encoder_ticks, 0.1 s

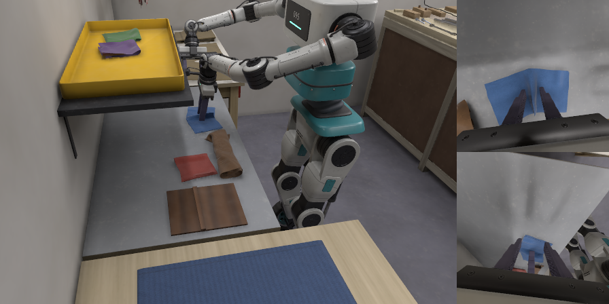R joints 41 68 -51 79 -69 74 -92, 457 -365 87, 7 57 -82, -100 2 -7, 60. L joints 65 -16 -90 55 61 -71 74, 455 -182 22, 14 -16 -98, -2 -99 16, 36. Torso joints 402. Base. Camera 657 1172 756, -19 -80 -56, -97 22 1
2517,2824,1468,2943,1263,2893,996,60,2789,1867,1023,2678,2744,1239,2884,36,402,0,0,2048

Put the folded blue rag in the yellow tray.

2517,2824,1468,2943,1263,2893,996,60,2787,1866,1023,2676,2741,1239,2890,27,402,0,0,2048
